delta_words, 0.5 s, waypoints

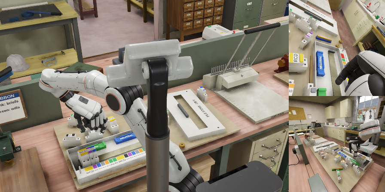R -255 870 1110, 1 100 -2, 100 -1 -10, 43, tips 21 22 176, 21 110 178, 9 62 105, -14 56 92, -31 55 84. Base. Camera 1009, -1 53 85, 100 3 0

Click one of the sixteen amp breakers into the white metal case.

R left 6 down 11 away 40 tipaway 1 ccw 27 tipleft 1 open 1t500500500i500499500m500500500r500501501l501500499 B500500500
